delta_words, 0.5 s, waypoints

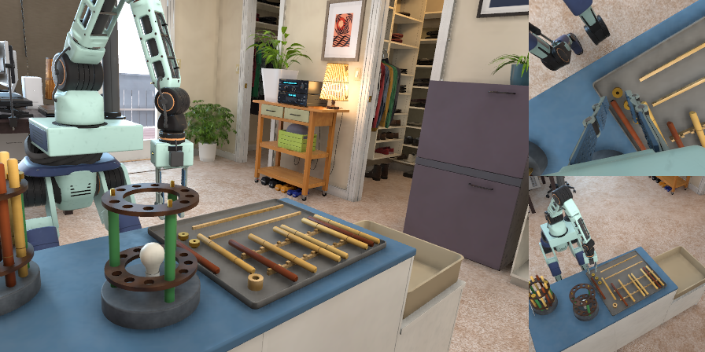R -219 354 943, 0 100 0, 88 0 47, 39. Base. Camera 1131, 2 25 97, 100 -7 0

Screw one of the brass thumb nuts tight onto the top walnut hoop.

R right 1 down 45 away 2 B500500500
